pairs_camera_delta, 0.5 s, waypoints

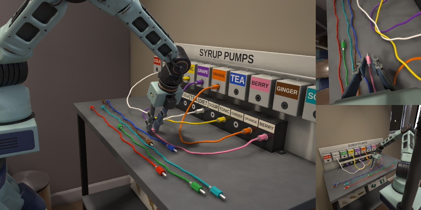R -17 72 971, -26 72 64, 87 -11 47, 21. Base. Camera 1221, 2 -96 -27

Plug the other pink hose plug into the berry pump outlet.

position x=+2 y=+4 z=-2 rotation rx=+0.0 ry=+0.1 rz=-0.1 | base forward=+0 left=+0 turn_left=+0.0
